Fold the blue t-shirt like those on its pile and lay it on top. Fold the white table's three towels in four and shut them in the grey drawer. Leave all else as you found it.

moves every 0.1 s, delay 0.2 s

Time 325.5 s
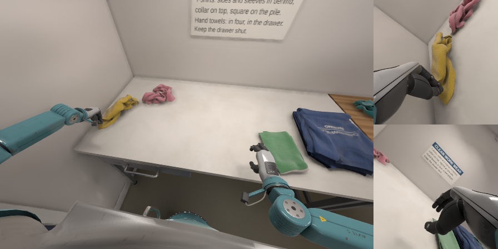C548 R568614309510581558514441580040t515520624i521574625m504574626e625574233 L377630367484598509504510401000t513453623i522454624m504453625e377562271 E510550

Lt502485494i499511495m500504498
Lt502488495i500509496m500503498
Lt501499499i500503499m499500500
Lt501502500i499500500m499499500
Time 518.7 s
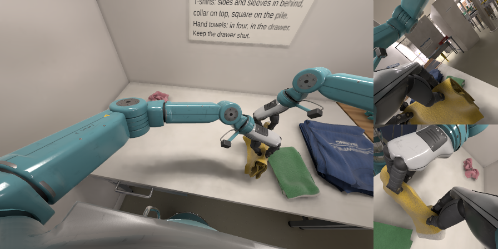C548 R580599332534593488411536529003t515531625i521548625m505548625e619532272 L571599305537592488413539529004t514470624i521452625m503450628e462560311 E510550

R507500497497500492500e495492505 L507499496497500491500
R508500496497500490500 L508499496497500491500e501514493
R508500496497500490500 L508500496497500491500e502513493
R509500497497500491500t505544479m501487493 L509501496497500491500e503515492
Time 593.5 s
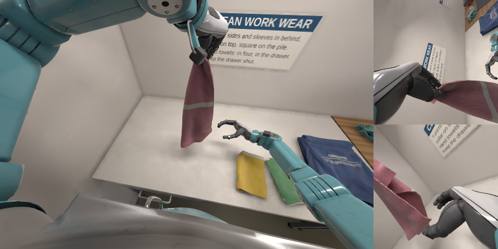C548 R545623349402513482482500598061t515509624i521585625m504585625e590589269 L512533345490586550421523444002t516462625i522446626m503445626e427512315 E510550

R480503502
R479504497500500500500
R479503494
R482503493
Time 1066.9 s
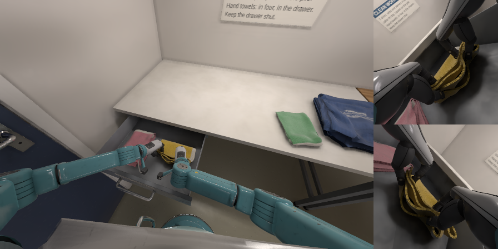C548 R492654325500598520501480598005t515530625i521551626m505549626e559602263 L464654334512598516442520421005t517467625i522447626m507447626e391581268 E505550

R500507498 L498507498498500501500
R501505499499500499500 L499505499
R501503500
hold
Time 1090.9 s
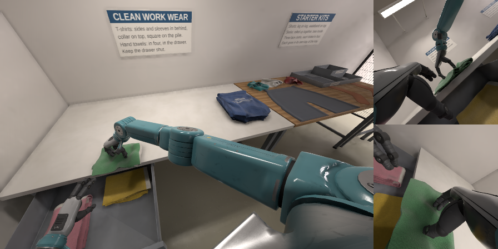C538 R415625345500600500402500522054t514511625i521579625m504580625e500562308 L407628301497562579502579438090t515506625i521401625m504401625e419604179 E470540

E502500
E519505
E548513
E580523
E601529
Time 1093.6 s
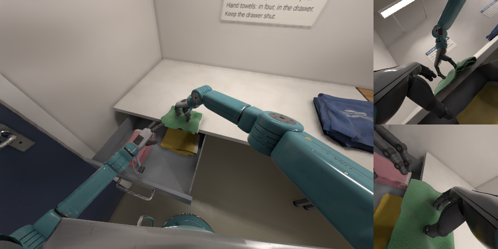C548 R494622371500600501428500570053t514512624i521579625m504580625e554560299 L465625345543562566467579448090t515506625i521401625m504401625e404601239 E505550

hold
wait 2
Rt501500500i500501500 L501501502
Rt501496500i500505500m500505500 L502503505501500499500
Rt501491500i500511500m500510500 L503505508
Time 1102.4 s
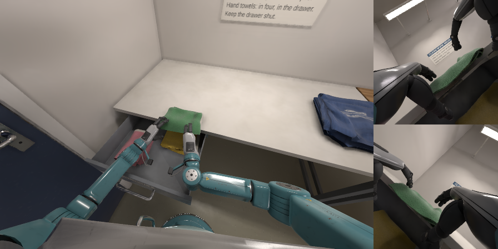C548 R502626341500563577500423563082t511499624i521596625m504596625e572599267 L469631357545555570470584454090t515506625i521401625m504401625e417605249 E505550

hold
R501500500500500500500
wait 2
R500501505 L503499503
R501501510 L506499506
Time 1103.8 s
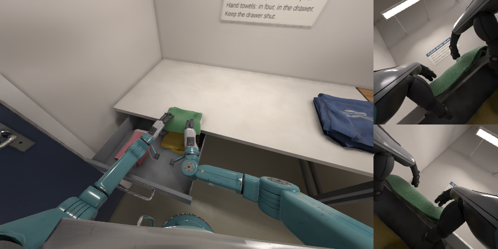C548 R504629353503559581502419559082t511499624i521596625m504596625e565597270 L476630364546555570470584454090t515506625i521401625m504401625e422605256 E505550

R503498512 L505497508
R502498510 L504497506
R502498506 L502497503
R501497503 L501497501
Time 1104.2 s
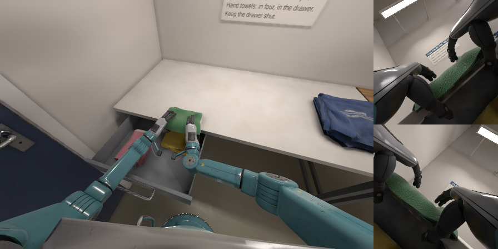C548 R505628359503559581502419559082t511499624i521596625m504596625e564596273 L479629368546555570470584454090t515506625i521401625m504401625e424605260 E505550

R500496501 L500495500
R500495500e503497504 L500493500
R500494500 L500492500
R500493500 L500491500
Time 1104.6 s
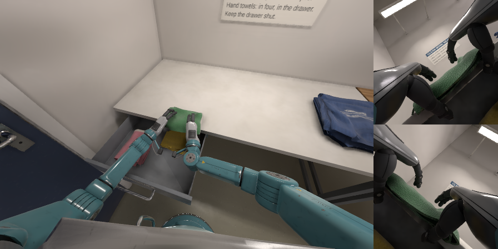C548 R505627361503559581502419559082t511499624i521596625m504596625e564595274 L479627369545555570470584454090t515506625i521401625m504401625e424605261 E505550

R500492500 L500489500
R500491500 L500489500
R500492500 L500490500
R500494500 L500493500
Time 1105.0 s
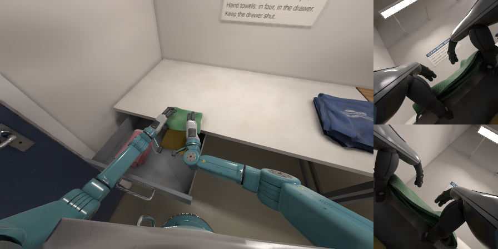C548 R505624361503559581502419559082t511499624i521596625m504596625e566594275 L479623369545555570470583454090t515506625i521401625m504401625e422604261 E505550

hold
hold
hold
R500499500 L500498501
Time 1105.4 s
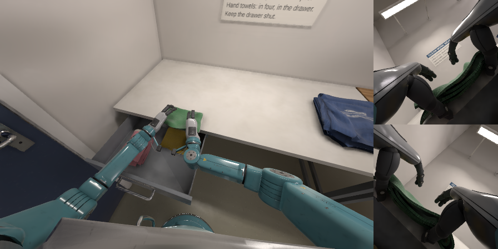C548 R505621361503559581502419559082t511499624i521596625m504596625e567594275 L479620369546555570470584454090t515506625i521401625m504401625e420603261 E505550

R500498500 L500497501
R501496501 L500496500
R501495501 L500496500
R500495500 L500495500
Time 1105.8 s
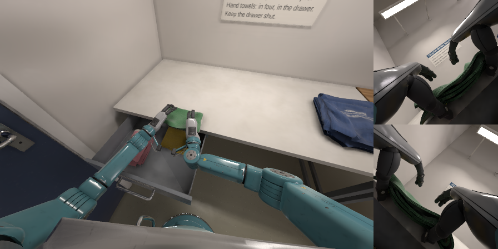C548 R505621361503559581502419559082t511499624i521596625m504596625e567594275 L479620369545555570470584454090t515506625i521401625m504401625e420603261 E505550

R499495500 L500495501
R500496500 L500496501
R500497500 L500497500
R500498500
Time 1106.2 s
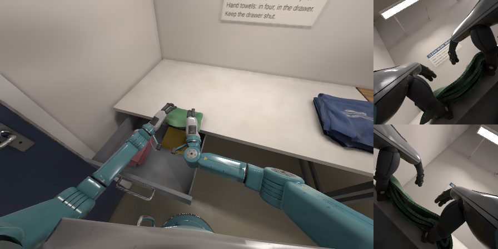C548 R505619361503559581502419559082t511499624i521596625m504596625e567593275 L479618369545555570470584454090t515506625i521401625m504401625e419603261 E505550

hold
L500500500
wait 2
R500501499t504506501i500494501m500495500 L500501500t500496500i500505500m500505500
R500502498 L499502499
R500502498i500494500 L499502498t500496500i500505500
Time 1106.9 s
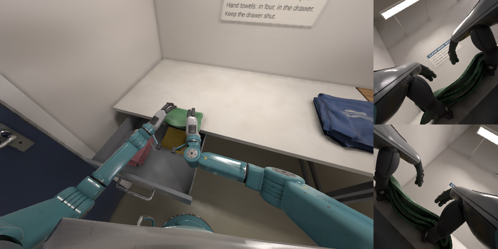C548 R505618361503559581502419559082t511499624i521596625m504596625e568593276 L479617369546555570470584454090t515506625i521401625m504401625e418602261 E505550

R500502498t501503500i500497500m500495500 L499502498t500496500i500505500m500505500
R500502498t501502500i500497500m500495500 L499502498t500496500i500505500m500505500
R500502498t500503500i500496500m500495500 L499503499i500505500m500505500
R500502498t500503500m500495500 L499502499t500497500i500505500m500505500
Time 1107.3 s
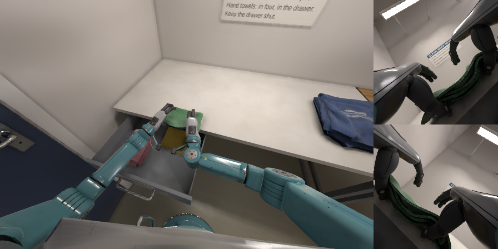C548 R505619360503559581502419559071t515504625i521589626m504591625e568594275 L479618368546555570470584454080t515501625i521407625m504406625e418603261 E505550

R500502498i500496500m500495500 L498502498t500497500i500505500m500505500
R501502498t500503500i500496500m500495500 L498502498t500497500i500505500m500505500
R501502498t500503500i500496500m500495500 L499502498t500497500i500505500m500505500
R500502498t500503500i500496500m500495500 L499502499t500497500i500505500m500505500
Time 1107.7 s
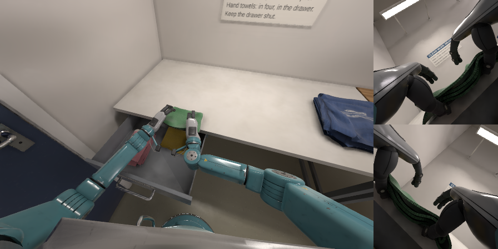C548 R505620359503559581502419559063t515507625i521585626m504584625e568594275 L478619368546555570470584454069t515497625i521413625m504412625e418603260 E505550

R500502498t500503500i500495500m500495500 L499502499t500497500i500505500m500505500
R500502498t500504500i500495500m500495500 L499502498t500496500i500505500m500505500
R500502498i500495500m500495500 L499502498i500505500m500505500
R500502498t500504500i500494500m500495500 L499502498t500496500i500505500m500505500
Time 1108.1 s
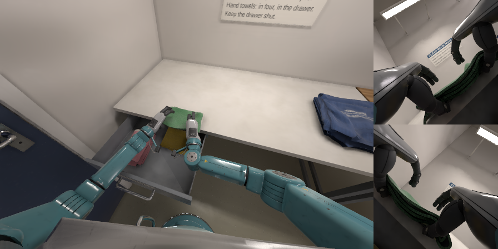C548 R505620358503559581502419559054t515510625i521580626m504578626e568594274 L478620367546555570470584454060t515494625i521419625m504418626e418603259 E505550

R500502498t500504500i500494500m500495500 L499503498t500496500i500505500m500505500
R500501498t500504500i500494500m500495500 L499503498t500496500i500505500m500505500
R500501498t500505500i500494500m500495500 L499502499t500495500i500505500m500505500
R500502498t500505500i500494500m500495500 L499502499t500495500i500505500m500505500
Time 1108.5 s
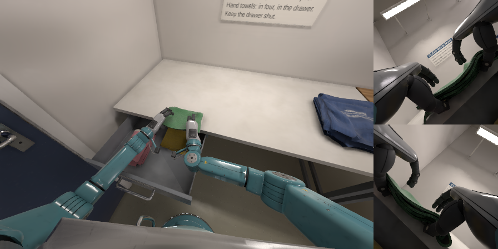C548 R505621358503559581502419559044t515514625i521573626m504572626e568595274 L477621366546555570470584454050t515490625i521425625m504424626e418603258 E505550

R501502498t500505500i500494500m500495500 L499502498t500495500i501505500m500505500
R501502498t500506500i500494500m500494500 L499502498t500495500i501505500m500505500
R500502498t500506500i500494500m500494500 L499502499t500494500i500505500m500505500
R500502498t500506500i500494500m500494500 L498502499t500494500i500505500m500506500
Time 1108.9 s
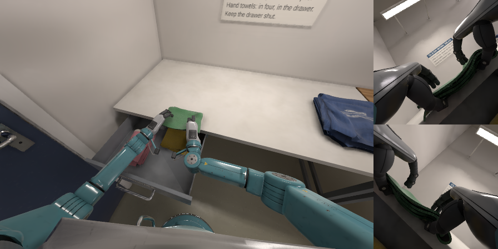C548 R506622357503559581502419559032t515519625i521566626m504566626e568595273 L477622365545555570470584454039t515485625i521431625m505430626e418604257 E505550

R500502498t500507500i500494500m500494500 L498502498t500494500i500505500m500506500
R500502498t500507500i500494500m500494500 L499502498t500494500i500505500m500506500
Rt500507499i500493499m500494499 L499502499t500494500i500505500m500506500
R500501499t500507499i500493499m500494499 Lt500494500i500505500m500506500
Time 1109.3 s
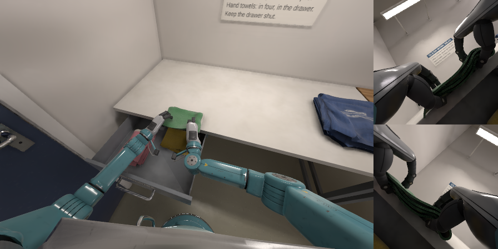C548 R506623356503559581502419559019t515526625i521559626m504560626e568595272 L476623365546555570470584454026t515478625i521437625m505437626e418604257 E505550

Rt500508499i500492499m500493499 Lt500493500i500506500m500506500
Rt500502500 Lt500493500i500506500m500506500
Rt500502499i500497499m500493499 Lt499493499i500507499m500507499
Rm500492499 Lt500492499i500508499m500508499
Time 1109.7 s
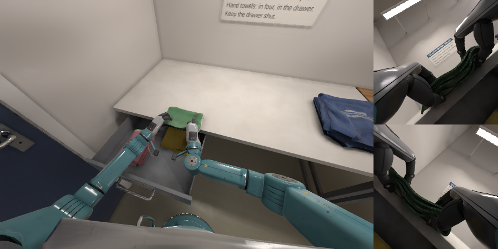C548 R506623355503559581502419559011t515529625i521555627m504555626e568596272 L476623365546555570470584454015t516472625i521442626m505443626e418604256 E505550

Rt501522494i498487495m500493496 Lt500496499i500508498m500508498
Rt503536487i498480490m501490493 Li499508498m500503498
Rt505545480i497474486m501488491 Lt501483496i498510496m500507496
Lt502469489i497518492m500511494
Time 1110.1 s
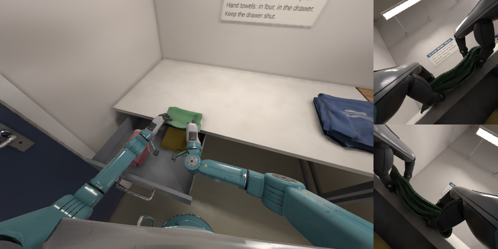C548 R506623355503559581502419559010t515525625i521551626m504551627e568596272 L476623365546555570470584454011t515471626i522446627m504446627e418604257 E505550

Rt505540481 Lt505457481i497526486m501516491
Rm497487493 Lt505459480
Lm502516491
L500501501500500500500
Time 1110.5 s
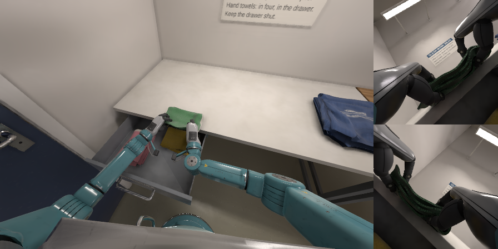C548 R506623355503559581502419558005t516532625i521551626m509552626e568596272 L476623365546555570470584454005t515469625i523449626m503447627e418604257 E505550

Rt505540481i496472485m503486492 Li497526486
Lt505460481
L500502499
Rm502485492 Lm500517491
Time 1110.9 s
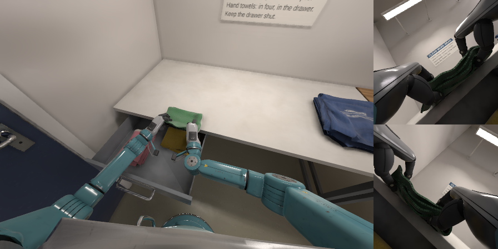C548 R505623355502559581502419558005t515532625i521551626m502551626e568596272 L476623365546554570470584454005t515468625i521448626m505447627e418604257 E505550

L500501500
hold
Li497527486
Lt505459480
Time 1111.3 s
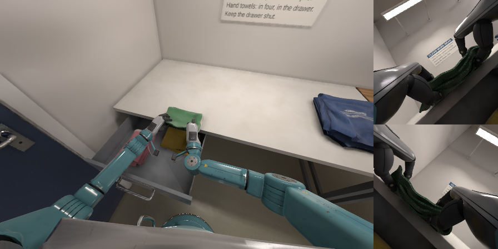C548 R506623355503559581502419558005t516532625i522551626m504552626e568596272 L476623365546554570470584454005t515468625i521449626m504448627e418604256 E505550

hold
R501498501499500500500 L500498501499500501500
R501494502497500500500 L501494503497500502500m502517491
R501488504495500500500 L501488504495500503500
R501483505494500500500e508493508 L502484505494501504500
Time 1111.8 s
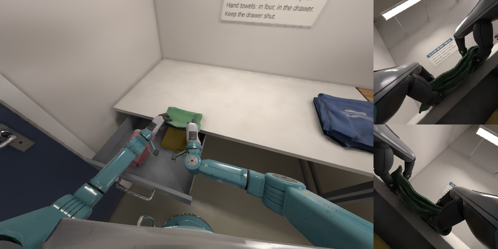C548 R506622356503559580502420559005t516532625i522551626m504552626e569596272 L476622365545556570470583453005t515469625i521449626m504448627e418604257 E505550

R502481505494500500500e508491510 L502481506493501505500t505458480i497527486
R502481505493500500500 L502480506493501505500
R502480506492500500500 L503480506492501505500
R502480507491500501500 L503481506492501506500m502517491
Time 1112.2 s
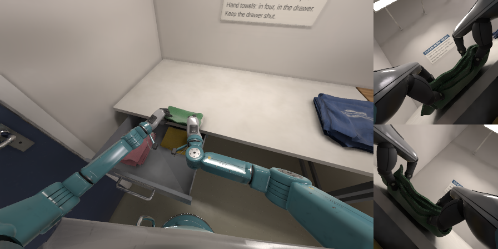C548 R506616357503566575502425566004t516532625i522551626m504551626e571593275 L477615367542564564465577446005t515469625i521450626m503449627e409598263 E505550

R502481507491500501500t504541480 L503481506491501506500
R503481506490500500500 L502481506491501506500t505457479
R503481506490500500500 L502481506491501506500t505456479e487457531
R503481506490500501500 L503481507491501506500i497526486
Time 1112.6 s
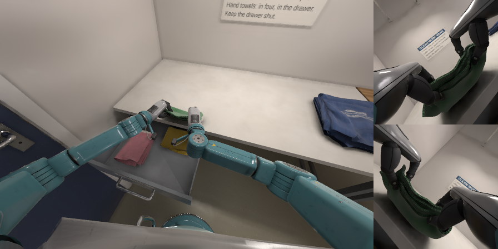C548 R507608359502576565503435576004t516532625i522550626m504551626e573590278 L478608369537575555458566438005t515470626i521450625m504450627e399584275 E505550

R502484505492500500500 L502484506492501506500
R502487504494500500500 L501487504494501504500
R501492502496500500500 L500493502497500503500m501516490
R501497501
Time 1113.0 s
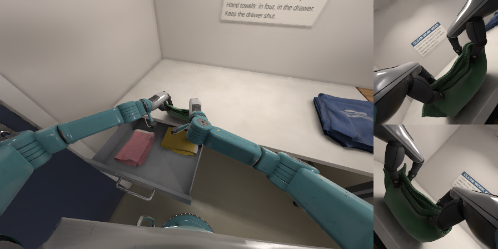C548 R508601361502583555503445583004t516532625i522550626m504551626e573585283 L479601371532583545452555431004t515469626i521451625m505450627e396568287 E505550

hold
hold
hold
hold
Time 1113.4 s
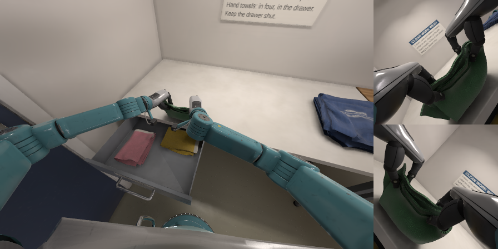C548 R508600362501585553503447585004t516531625i522550626m504551626e573584284 L479600371530585543452553430005t516469626i521450625m504450627e396564289 E505550

hold
L500500501
hold
hold
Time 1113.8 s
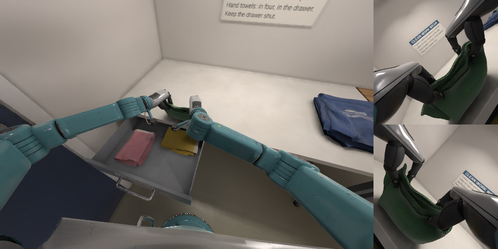C548 R508600362502585553503447585004t516531625i522550626m504551626e573584284 L479600371530585543452553430004t516469626i521450626m503449627e396564289 E505550

hold
hold
hold
hold
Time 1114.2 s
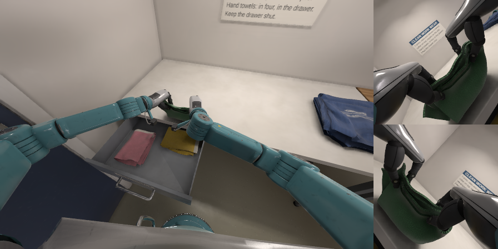C548 R508600362502585553503447585004t516531625i522550626m504551626e573584284 L479600371530585544452553430004t516469626i521450625m503450627e396564289 E505550

hold
hold
hold
hold
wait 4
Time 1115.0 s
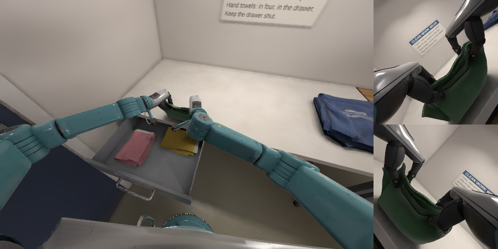C548 R508600362502585553503447585004t516531625i522550626m504551626e573584284 L479600371530585543452553430004t516469626i521450625m503450627e396564289 E505550

hold
hold
hold
hold
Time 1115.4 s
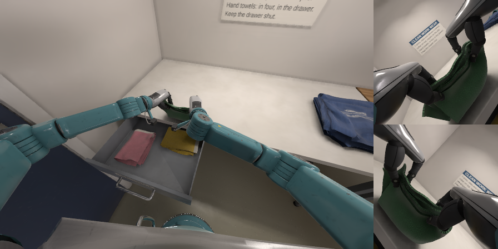C548 R508600362502585553503447585004t516531625i522550626m504551626e573584284 L479600371530585544452553430004t514469625i521450626m503449627e396564289 E505550

hold
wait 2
R501494499498500500500e501494504 L500493500498501501500
R500487499495500500500e500491507 L500486499496501502500
R500480497493500500500e498489510 L500480497495501504500
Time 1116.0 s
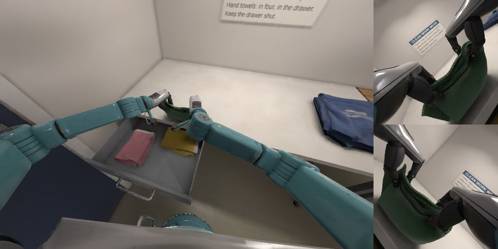C548 R508600362502585553503447585004t516531625i522550626m504551626e573584284 L479600371530585543451552430004t514469625i521450626m503449627e396564289 E505550

R499478494491500500500e496488510 L500478495493501505500
R499479493490500500500e495488510 L499478493492501506500
R498484491490500500500e494490508 L498483491492501506500
R497492489492500500500e494494505 L496491489494501505500
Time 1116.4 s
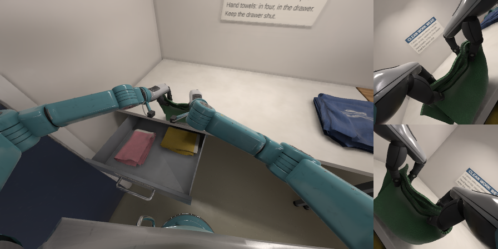C548 R508592360501590543503457590004t516531625i522550626m504550626e572580287 L479592369525590535448543426004t514469625i521450625m503449627e395555292 E505550

R495497487494500500500 L495496487495500504500
R494501482495501500500 L493500482497500503500
R493503478 L492501479498500502500
R492504476497500500500 L491503476498500502500
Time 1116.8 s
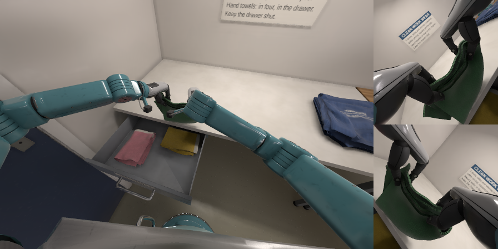C548 R506589354501594533503467594004t516531625i522550626m504550626e570577290 L477589363520594527445533423004t514469626i521450625m503450627e393548293 E505550

R492505475497500500500 L491504476498500502500
R493507476497500500500 L492505478498500501500
R493508479 L492507480498500501500
R494510483498500499500 L494509484
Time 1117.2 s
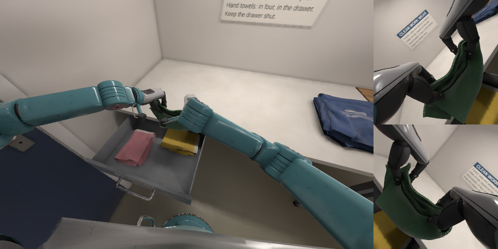C548 R503590344500595530503470595004t516531625i522550626m504550626e567580288 L474591353517596524444530422004t514469626i521450625m503450627e388548289 E505550

R495513487e498505496 L495512488499501502500
R497519489e501507495 L496517490
R498524490499501500500e502510492 L496522491
R498527491 L496526491
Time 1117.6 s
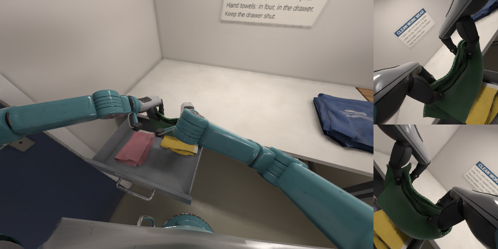C548 R500595337501596528503472596004t516531625i522550626m505550626e566583286 L472595346516596522443527422004t514469626i521451625m503450627e385549285 E505550

R497528491499500500500 L497528492500500500500e499509495
R498529492 L497529493
R499529493499500500500 L498527494500500501500
R499527494 L498525495
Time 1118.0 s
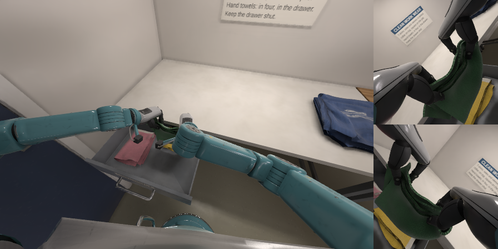C548 R499606334501596527503473596004t516531625i522550626m505550626e567587282 L470606342516596521444527422004t514469626i521451625m503450627e384553282 E505550

R499524494 L498523496
R499522495 L498522496500500500500
R499522496 L498521496
R500522496e502504495 L498520497
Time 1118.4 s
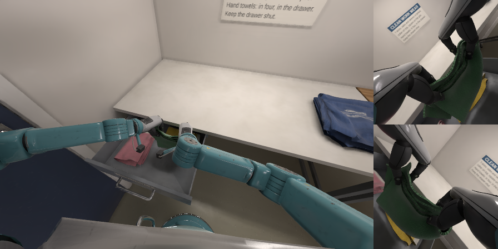C548 R498616331500597526504474596004t516531625i522550626m505550626e567591278 L470617340515597521443526422004t514469626i521451625m503450627e384558280 E505550

R500521496 L499519497
R500519496 L499518497
R500518496 L499517497
R499516495 L498515497
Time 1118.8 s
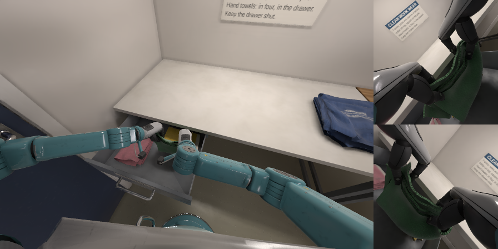C548 R498625330501596526504474596004t516531625i522550625m505550626e568594275 L469625338515597521444526422004t514469626i521451625m503450627e385563279 E505550

R499514495 L498513496
R498512493499500500500 L497511495
R497511492 L497510493500500501500
R497510491 L496509492499500501500
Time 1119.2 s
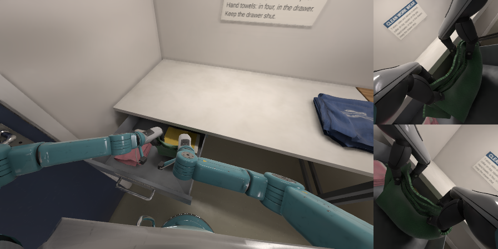C548 R497631328500597526504474596004t516531625i522550625m505550626e567596272 L468631336515597521444526422004t514469626i521451625m503450627e386566277 E505550

R497509490 L496508492
R497509490499500500500 L496508491
R497509490 L496508491
R498509490498500499500 L497508492499500501500
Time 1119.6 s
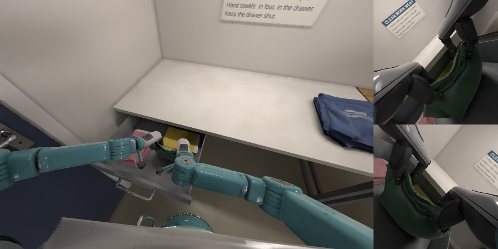C548 R496635324500597525504475597004t516531625i522550625m505550626e566597270 L467635333515597520443525421004t514469626i521451625m503450627e385568275 E505550

R498510490 L497509492
R497510491498500500500e499501498 L497509492499500502500
R497510491498500500500 L496509492498500502500
R498509491498500500500 L497508492
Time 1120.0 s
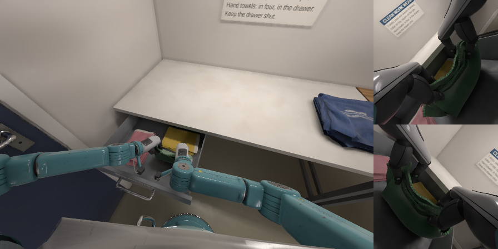C548 R495638321501597523504477597004t516531625i522550625m505550625e565599268 L466638329514597519443523421004t514469626i521451625m503450627e384569272 E505550

R498509490497500500500 L497508492499500502500
R497509491 L496508492498500502500
R497510491498499500500 L497508492e499499500
R498508492498499500500 L497507494499501501500
